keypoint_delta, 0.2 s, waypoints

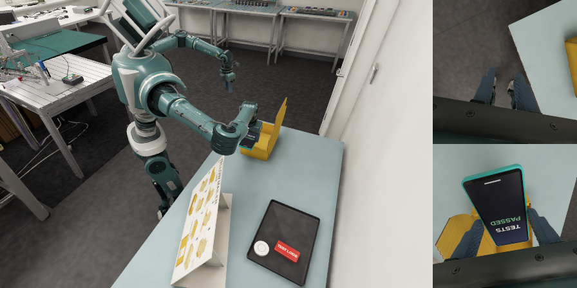R 159 748 907, 11 96 24, -90 0 44, 70. L 70 708 1329, 10 99 5, 46 0 -89, 30. Base. Camera 926, -1 66 75, 100 1 0

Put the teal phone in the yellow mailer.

R528510560497500499511500501 L499499499504500498500500506 B501500500
